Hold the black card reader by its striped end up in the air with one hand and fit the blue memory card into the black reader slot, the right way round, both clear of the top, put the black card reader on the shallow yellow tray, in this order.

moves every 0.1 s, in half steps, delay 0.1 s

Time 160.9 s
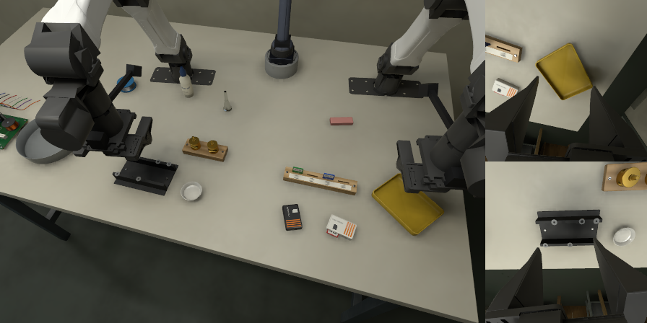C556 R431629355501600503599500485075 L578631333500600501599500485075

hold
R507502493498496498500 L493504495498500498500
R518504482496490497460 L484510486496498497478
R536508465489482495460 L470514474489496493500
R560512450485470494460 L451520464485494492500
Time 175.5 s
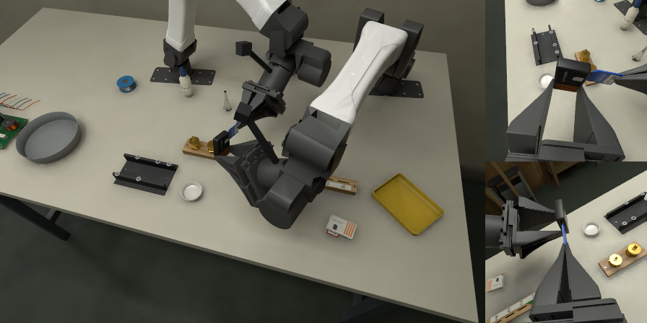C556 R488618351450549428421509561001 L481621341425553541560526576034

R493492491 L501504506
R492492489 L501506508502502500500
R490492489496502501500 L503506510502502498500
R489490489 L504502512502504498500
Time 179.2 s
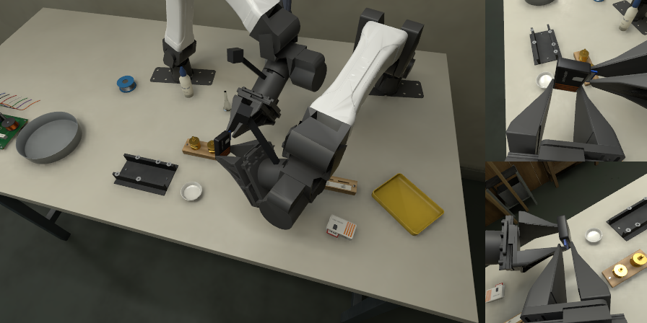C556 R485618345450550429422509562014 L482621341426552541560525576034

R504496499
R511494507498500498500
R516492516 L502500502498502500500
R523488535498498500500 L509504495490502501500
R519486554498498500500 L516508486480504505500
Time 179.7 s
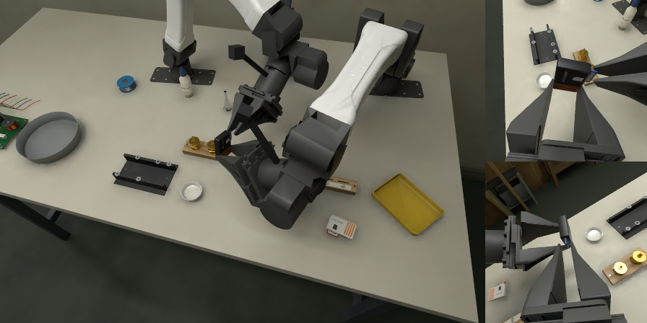C556 R486617347451550429422511562014 L482621341426553541560526576034

R502492574500498500500 L531512476467510506500
R483496583 L544512464453514510500
R468498579 L560514454437520512500
R468500563 L572520446425526514500
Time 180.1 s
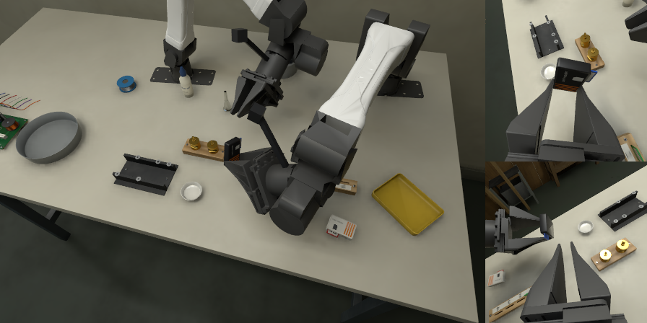C556 R485616361451549428421510561014 L489625336426559533564546562034

R477500537 L583522445417530511500
R487500520502500500500 L593520443414534507500
L602520444414536503500
L610518445415538499500
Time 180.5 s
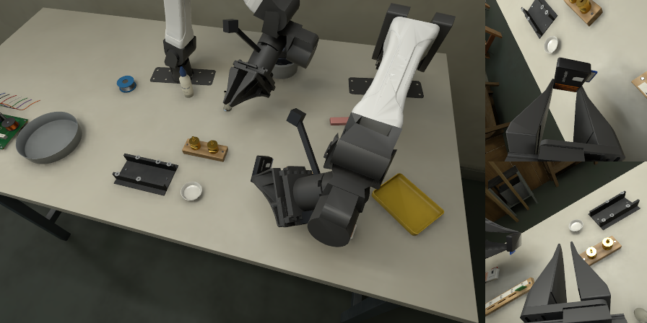C556 R482616365451550428421510561014 L502629328428567518569568526034

L618518450416538493500
L627516455418540489500
L630514463423540484500
L634514472427542481500
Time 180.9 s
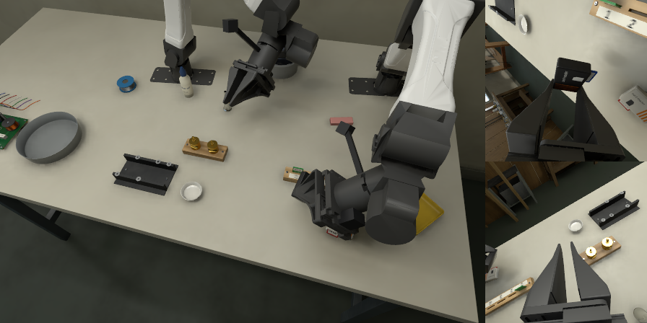C556 R482616365451550428421510561014 L525633319434575498572562470034

L637516480430542477500
L640520488434542474500
L641522499438542470500
L639522510441542467500
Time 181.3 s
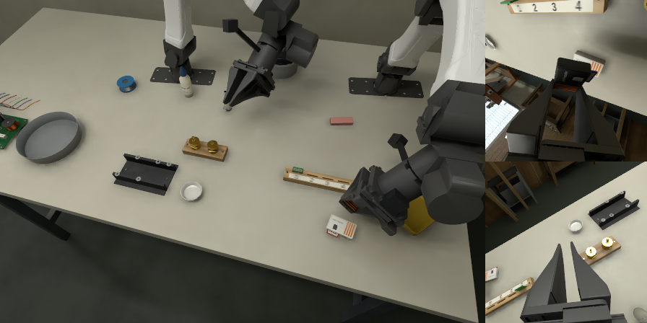C556 R482616365451550428421510561014 L549637316443580482567532433034

L620518520449538468500
L600514523460534471500
L573510519471526478500
L550506514480518483500
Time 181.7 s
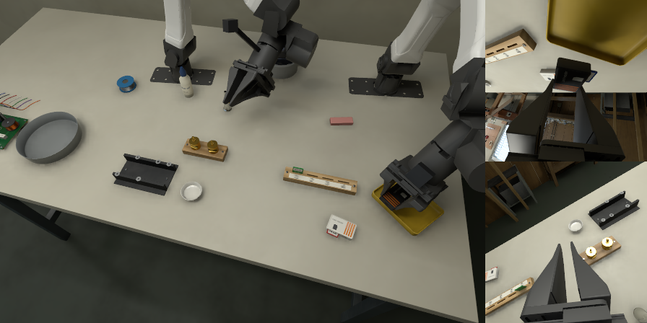C556 R482616365451550428421510561014 L567640320453584472554503416034

L529502508
L515500504493504495500
hold
hold
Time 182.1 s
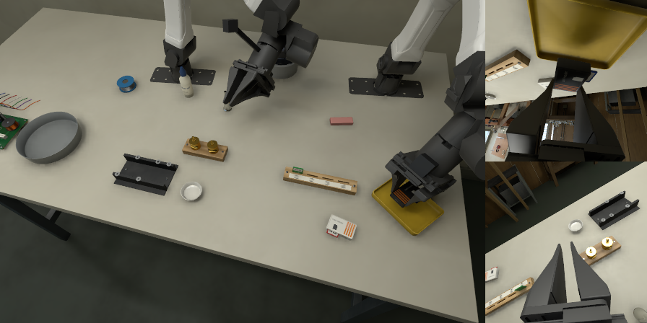C556 R482616365451550428421510561014 L570641321455584471550496414034

L510508499500500500500
L516520500500498500500
L521534503
L523544505502496502500
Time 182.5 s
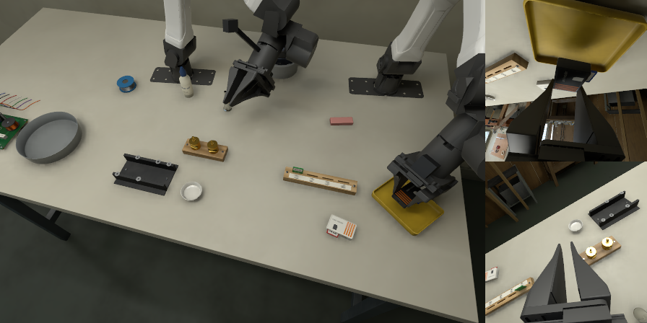C556 R482616365451550428421510561014 L572643321456584470551496414034

L521548505
L517546504
L510538503
L504530501500500500500
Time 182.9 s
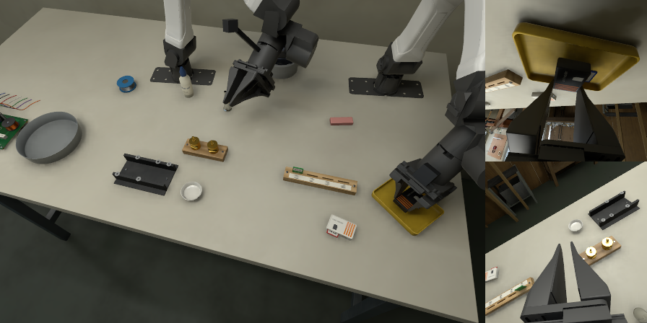C556 R482616365451550428421510561014 L575650322456585470552498415034

L502522502
L504518501
L502512502
hold
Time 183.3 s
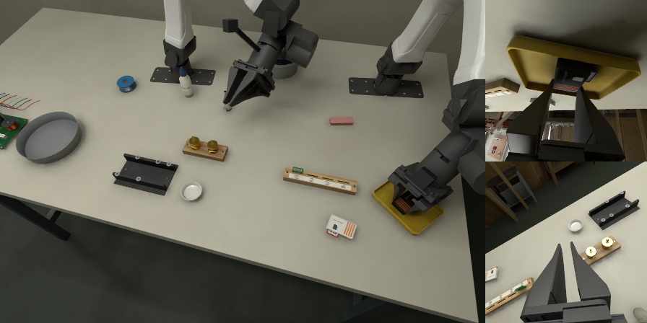C556 R482616365451550428421510561014 L575653322456584470552497415034

hold
L502510502500500500515
hold
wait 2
L502500498
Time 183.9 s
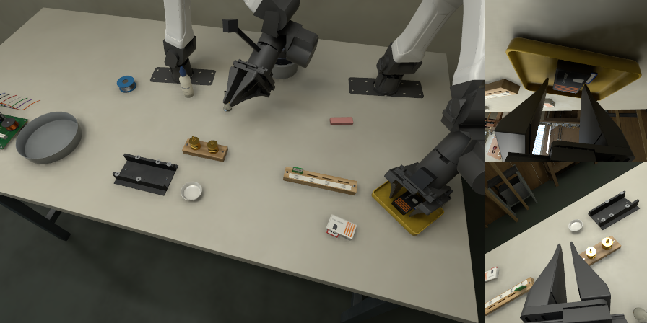C556 R482616365451550428421510561014 L575653322456584470552497415049

L501486496498500500500
L503466496
L506444499
L508424503
L513410506
